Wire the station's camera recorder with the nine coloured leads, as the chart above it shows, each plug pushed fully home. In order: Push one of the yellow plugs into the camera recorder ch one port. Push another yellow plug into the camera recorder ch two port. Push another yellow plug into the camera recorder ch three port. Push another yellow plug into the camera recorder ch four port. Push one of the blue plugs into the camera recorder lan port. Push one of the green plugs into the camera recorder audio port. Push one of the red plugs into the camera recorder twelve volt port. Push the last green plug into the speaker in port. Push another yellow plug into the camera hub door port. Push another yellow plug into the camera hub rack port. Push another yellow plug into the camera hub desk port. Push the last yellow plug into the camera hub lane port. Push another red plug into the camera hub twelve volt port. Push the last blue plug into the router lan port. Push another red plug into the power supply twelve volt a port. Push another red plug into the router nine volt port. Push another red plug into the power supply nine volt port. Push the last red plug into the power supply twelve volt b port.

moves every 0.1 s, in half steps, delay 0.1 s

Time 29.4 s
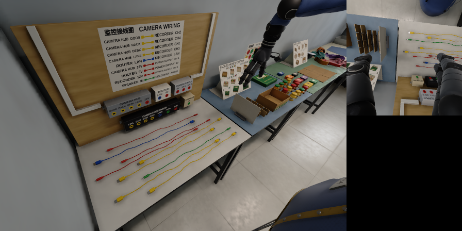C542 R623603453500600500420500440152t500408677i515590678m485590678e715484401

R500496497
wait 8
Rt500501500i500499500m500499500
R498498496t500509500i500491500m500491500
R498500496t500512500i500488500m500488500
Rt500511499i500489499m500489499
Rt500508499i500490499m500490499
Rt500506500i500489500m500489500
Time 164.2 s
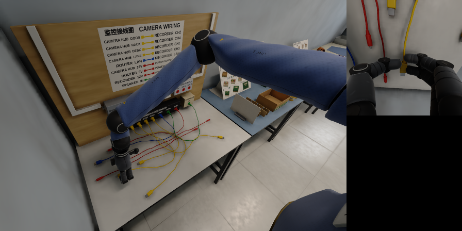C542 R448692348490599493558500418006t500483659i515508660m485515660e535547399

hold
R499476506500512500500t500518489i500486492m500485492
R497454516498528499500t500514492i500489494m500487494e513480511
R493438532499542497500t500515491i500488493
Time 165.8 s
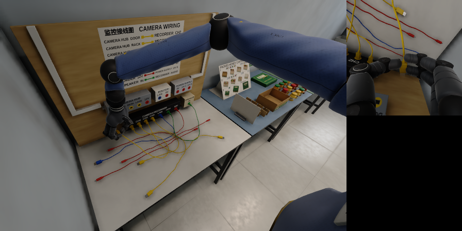C542 R440657385489599502443495418006t500483659i515508660m485515660e549536408

R481460573500542500500e491488496
R477476562500526500500
R479492550
R487498527
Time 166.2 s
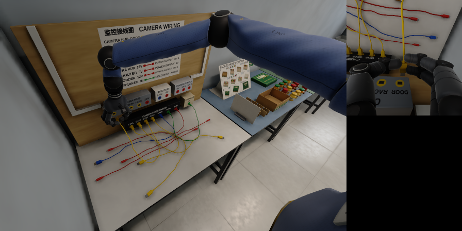C542 R435650402489599504421494439006t500483659i515508660m485515660e548534407

Rt500517489i500486492m500485492
Rt500515491i500488493m500487493
R501496494502500501500
R500498496
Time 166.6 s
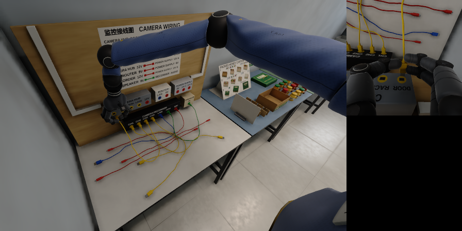C542 R434650404489599504421494438006t500483659i515508660m485515660e547534407

hold
hold
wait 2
R501496498
R497496501
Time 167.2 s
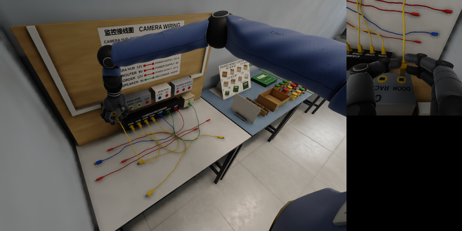C542 R434650404489599504421494438006t500483659i515508660m485515660e547534407

R496498505498500499500
R496498505
R496498505497500501500
R496496505
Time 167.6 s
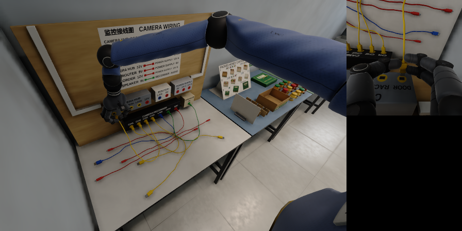C542 R434650405489599504421494439006t500483659i515508660m485515660e546534406

R495498506
R493496505
R493498505
R494496508
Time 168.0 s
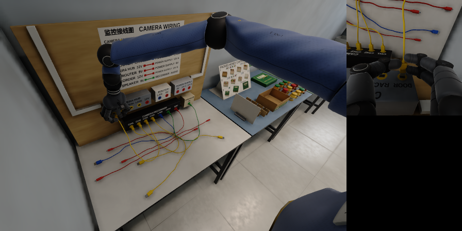C542 R432650407489599502421493439006t500483659i515508660m485515660e546535406

R495498506
R495496506
R494496508500500500500t500517489i500487492m500485492
R492496512t500519488i500485491m500484491
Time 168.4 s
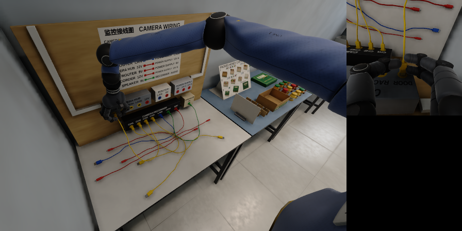C542 R431650409489599502421493439006t500483659i515508660m485515660e545535405

R491498509t500521487i500484490m500482490
R491496509
R490496511
R491498509
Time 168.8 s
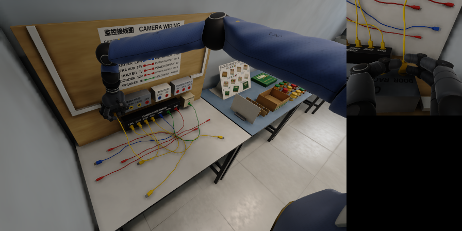C542 R430650410489599502421493439006t500483659i515508660m485515660e544535405

R490496511
R489496513
R488498516
R500498500
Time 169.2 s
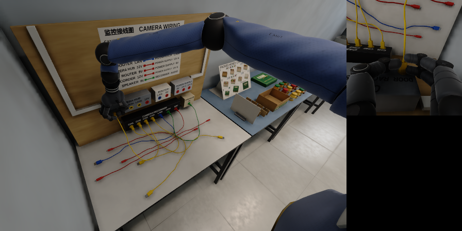C542 R430650411489599502421493439006t500483659i515508660m485514660e543536404

hold
hold
hold
hold
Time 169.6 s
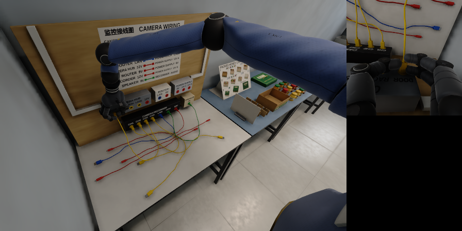C542 R430650411489599502421493439006t500483659i515508660m485514661e544535405

hold
R500496500
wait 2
R503496499t500518488i500486492m500484491
Rt500509494i500497496m500494495
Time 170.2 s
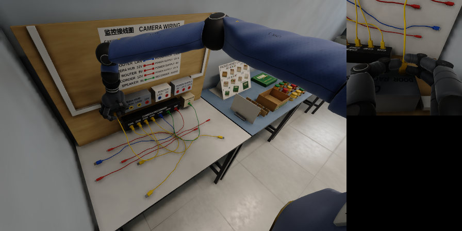C542 R430650411489599502421493439006t500483659i515508660m485514661e544535405

Rt500497498i500510499m500504498
R502496496t500493499i500514500m500508499
R502496496t500492500i500514501m500507500
Ri500508501
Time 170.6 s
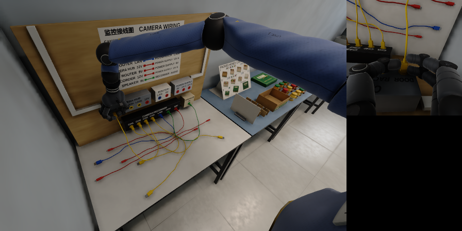C542 R430650411489599502421493439014t500481658i515516659m485519659e544535405

Rt500498500i500502500m500502500
R500494496
R503480495t500501500i500499500m500499500
R507462490500498500500
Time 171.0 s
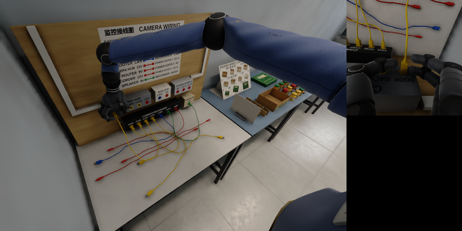C542 R430650411489599502421493439025t500475658i515523660m485523660e544535405

R524458467500488500500
R544468441501476498500
R562494417503462499500
R568520404503448499500
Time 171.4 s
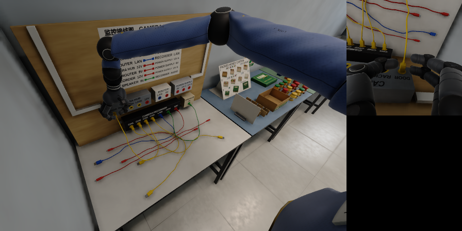C542 R435643405489599502427493432024t500476658i515522660m485522660e550531408

R569538398501442498500e532504516
R567544397501442498500e525502512
R567546397501440498500
R568546400501440498500
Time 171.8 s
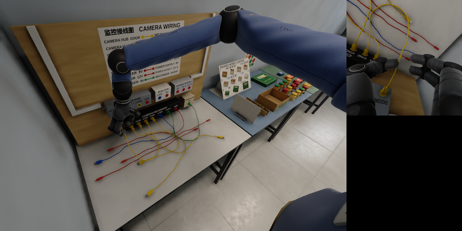C542 R449650385489599500459495409024t500476658i515522660m485522660e558530412

R568550400500442500500
R568550400502442501500e508522506
R567552401502442501500
R566552403502442501500
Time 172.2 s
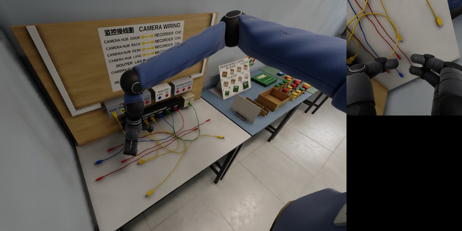C542 R464660364489599497501497400024t500476658i515522660m485522660e561534413

R565556405500442500500e498532499
R563558406499442502500e495532497
R560562411501444503500
R554564419501448503500
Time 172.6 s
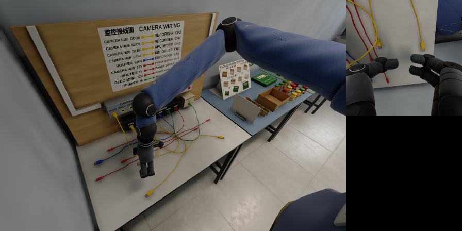C542 R476671347490599495537499407024t500476658i515522660m485522660e559540412

R538558443499462502500
R524550465500476500500
R510528485500488500500
R503510493
